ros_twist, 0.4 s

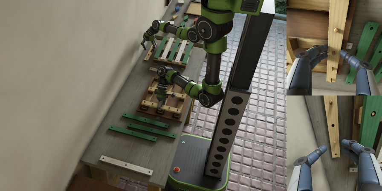R 550 -440 913, 0 0 -100, -100 4 0, 37, tips 0 -28 145, 12 27 147, -12 27 146. L 311 124 914, 0 -4 -100, 4 100 -4, 28, tips 0 22 144, 12 -23 146, -12 -23 146. Base. Camera 60 1356 2231, 20 -68 -70, -96 -29 0

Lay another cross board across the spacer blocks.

right_twist: {linear: {x: -0.001, y: 0.000, z: -0.085}, angular: {x: 0.00, y: 0.00, z: 0.00}}
right_gripper: {position: 0.028}
right_thumb: {thumb_x: 0.000, thumb_y: 0.015, thumb_z: 0.000}
right_index: {index_x: 0.000, index_y: -0.014, index_z: -0.001}
right_middle: {middle_x: 0.000, middle_y: -0.017, middle_z: 0.000}
left_twist: {linear: {x: 0.000, y: 0.000, z: 0.001}, angular: {x: 0.00, y: 0.00, z: 0.00}}
left_gripper: {position: 0.034}
left_thumb: {thumb_x: 0.000, thumb_y: 0.014, thumb_z: 0.002}
left_index: {index_x: 0.000, index_y: -0.013, index_z: 0.002}
left_middle: {middle_x: 0.000, middle_y: -0.013, middle_z: 0.002}
cmd_vel: {linear: {x: 0.000, y: 0.000}, angular: {z: 0.000}}
